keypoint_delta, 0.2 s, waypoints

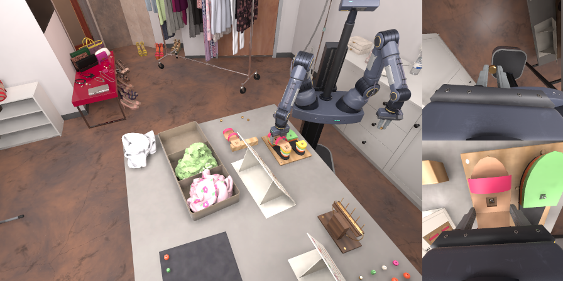R 361 1177 1127, 0 100 0, 95 0 31, 77. L 936 1036 1064, 0 100 0, -98 0 22, 18. Base. Camera 1241, -5 71 70, 100 7 0

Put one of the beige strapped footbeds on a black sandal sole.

R500500500485500496514501504 L500500500518500496482500504 B500500500
